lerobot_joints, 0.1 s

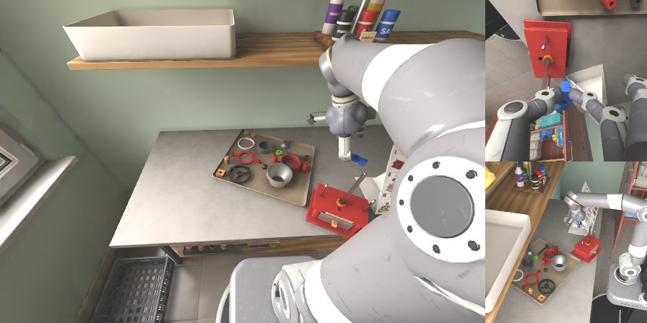R joints -6 -7 -17 108 -56 99 -9, 405 -196 1116, -13 -38 -92, 89 -46 7, 8, tips 0 -17 175, 30 95 176, 0 14 177, -30 94 177. Torso joints 635. Base. Camera 20 153 1504, 68 -3 -73, -4 -100 0
{"j1.pos": -5.5, "j2.pos": -6.6, "j3.pos": -17.3, "j4.pos": 107.8, "j5.pos": -56.0, "j6.pos": 98.9, "j7.pos": -9.5, "grip.pos": 6, "thumb_x.pos": 0.0, "thumb_y.pos": -17.4, "thumb_z.pos": 175.3, "index_x.pos": 30.3, "index_y.pos": 95.4, "index_z.pos": 176.0, "middle_x.pos": 0.0, "middle_y.pos": 14.3, "middle_z.pos": 177.4, "ring_x.pos": -30.3, "ring_y.pos": 94.4, "ring_z.pos": 176.5, "t1.pos": 635.1, "forward.pos": 0.0, "left.pos": 0.0, "turn_left.pos": 0.0}

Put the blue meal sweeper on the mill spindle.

{"j1.pos": -4.8, "j2.pos": -11.4, "j3.pos": -16.6, "j4.pos": 109.0, "j5.pos": -60.2, "j6.pos": 104.7, "j7.pos": -13.2, "grip.pos": 0, "thumb_x.pos": 0.0, "thumb_y.pos": -7.6, "thumb_z.pos": 170.9, "index_x.pos": 30.3, "index_y.pos": 95.0, "index_z.pos": 176.1, "middle_x.pos": 0.0, "middle_y.pos": -2.6, "middle_z.pos": 170.5, "ring_x.pos": -30.3, "ring_y.pos": 95.0, "ring_z.pos": 176.1, "t1.pos": 635.1, "forward.pos": 0.0, "left.pos": 0.0, "turn_left.pos": 0.0}
